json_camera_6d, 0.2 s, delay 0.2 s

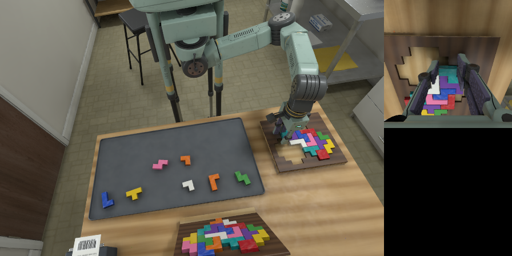R 333 26 741, 10 55 83, -13 -82 55, 34. Base. Camera 704, -10 -55 -83
{"arm": {"position": [0.333, 0.026, 0.741], "rotation": [-0.987, 0.159, 0.009, -0.128, -0.822, 0.555], "gripper": 0.034}, "base": [0.000, 0.000, 0.000]}

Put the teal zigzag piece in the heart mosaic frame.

{"arm": {"position": [0.333, 0.029, 0.746], "rotation": [-0.987, 0.160, 0.009, -0.128, -0.822, 0.555], "gripper": 0.026}, "base": [0.000, 0.000, 0.000]}
